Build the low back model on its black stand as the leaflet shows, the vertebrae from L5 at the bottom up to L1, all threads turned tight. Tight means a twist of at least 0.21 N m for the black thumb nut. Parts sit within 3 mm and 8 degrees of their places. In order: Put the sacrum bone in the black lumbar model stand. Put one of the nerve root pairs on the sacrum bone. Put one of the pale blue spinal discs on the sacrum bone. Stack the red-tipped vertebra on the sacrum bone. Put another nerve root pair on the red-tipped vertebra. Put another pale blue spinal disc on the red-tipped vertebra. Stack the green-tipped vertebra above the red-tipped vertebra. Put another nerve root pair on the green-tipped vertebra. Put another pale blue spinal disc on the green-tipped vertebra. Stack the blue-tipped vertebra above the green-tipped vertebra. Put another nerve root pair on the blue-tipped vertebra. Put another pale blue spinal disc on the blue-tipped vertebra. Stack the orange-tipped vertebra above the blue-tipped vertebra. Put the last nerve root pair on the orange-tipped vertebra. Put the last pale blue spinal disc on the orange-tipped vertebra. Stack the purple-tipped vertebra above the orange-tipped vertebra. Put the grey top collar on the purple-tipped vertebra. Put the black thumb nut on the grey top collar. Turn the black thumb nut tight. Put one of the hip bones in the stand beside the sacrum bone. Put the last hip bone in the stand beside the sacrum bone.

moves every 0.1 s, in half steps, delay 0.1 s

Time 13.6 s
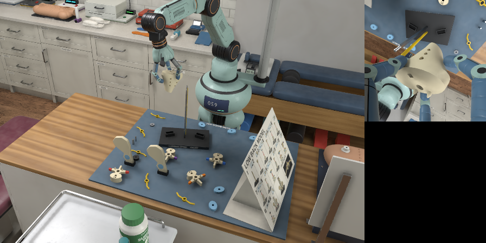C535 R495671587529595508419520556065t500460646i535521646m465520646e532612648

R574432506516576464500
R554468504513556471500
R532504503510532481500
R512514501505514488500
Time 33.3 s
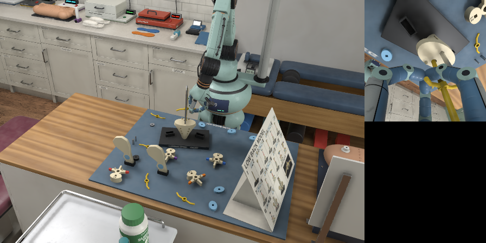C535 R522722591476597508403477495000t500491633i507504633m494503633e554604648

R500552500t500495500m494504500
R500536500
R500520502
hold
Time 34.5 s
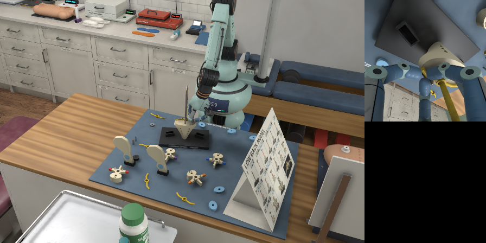C535 R522734591477597508403477495009t500485633i510505633m490505633e553609642

Rt500502500i499500499m501500499
Rt500499500i501500500m500501500
Rt500497500i502501500m498502500
Rt500496500i503502500m497502500
Rt500498500i503502500m496502500
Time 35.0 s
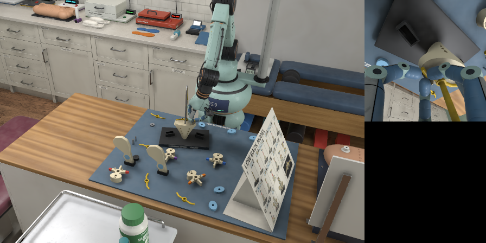C535 R522734591477597508403477495011t500485633i511506633m489506633e553609642

Rt500501500
Rm499501500
Ri501501500
hold
hold
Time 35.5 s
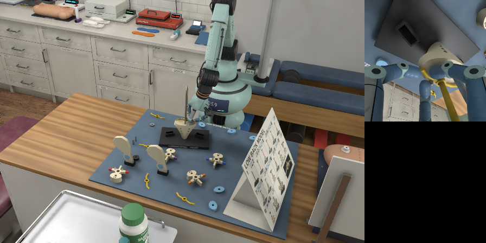C535 R521734591477597508403477495016t500484633i514508633m486508633e552609642

hold
R510482497
R519464494
R521456492
R519460494
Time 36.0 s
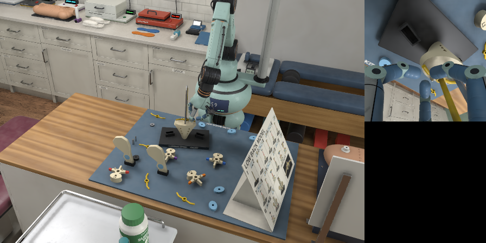C535 R523730590476597508403477495016t500484633i514508633m486508633e554607644

R511476495
R504492498
hold
hold
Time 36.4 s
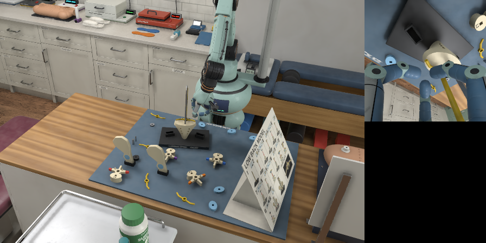C535 R526725589476597508403477495016t500484633i514508633m486508633e556605647

Rt500497502i502501502m498501502
Rt500483511i514508511m486508511
Rt500462516i535520517m465520517
Rt500447511i544526512m455526512
Rt500453503i539523503m461523503
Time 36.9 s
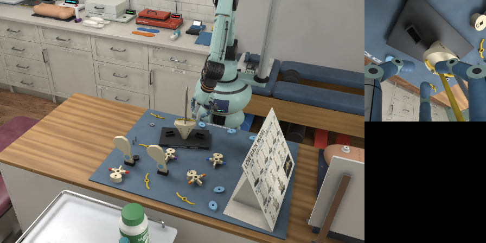C535 R526725589476597508403477495051t500466644i529516645m472516645e556605647

Rt500471498i526515497m474515497
Rt500488497m487508497
hold
Ri502501499
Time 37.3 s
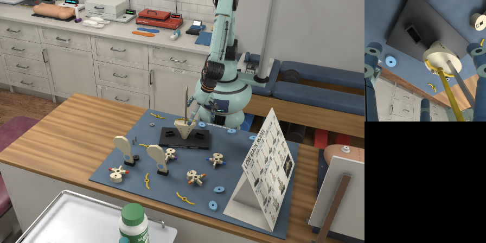C535 R526725589476597508403477495142t500419647i569540648m431540647e556605647

R504502498500498498500t500512500i491495500m510495500
R510506499500496498500t500514500
R516508500500492498500t500512500i491495499m509495499
R524512501500488496500t500507500i492495499m508495499
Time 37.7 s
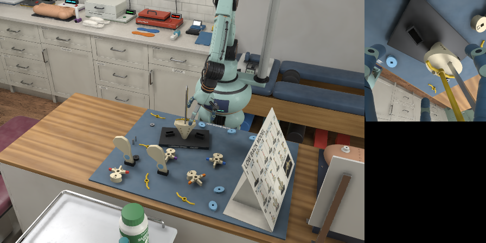C535 R527725589477597508403478494128t500429647i563536648m438536648e556605646

R534516502501486494500t500504500i491495499m509495499
R540520502503482492500t500504500i490494500m510494500
R546522503501480490500t500505500i490494500m510494500
R550524503501478490500t500507500i489494500m510494500
